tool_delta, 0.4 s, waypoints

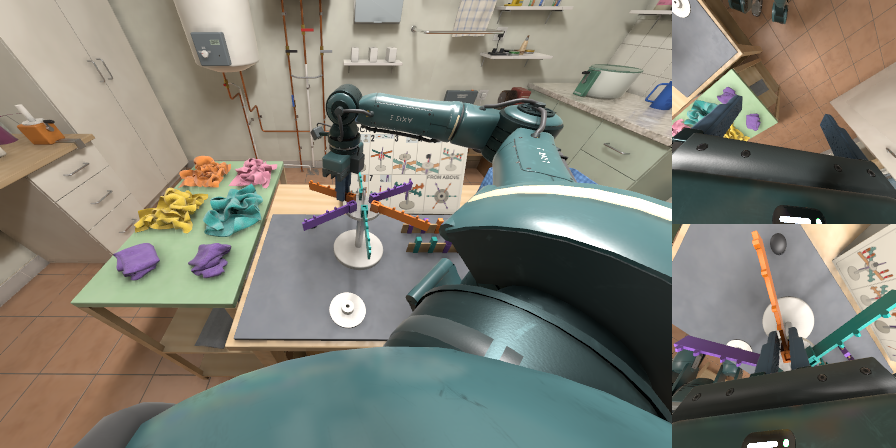R 18 343 467, 1 100 0, 50 0 86, 15. L -409 37 31, 0 100 0, -74 0 -67, 110. Base. Head -42 44. Camera 544, 0 69 72, 100 0 0

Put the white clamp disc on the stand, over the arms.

R500500460500500500500 L500500500 B500500500 E501500
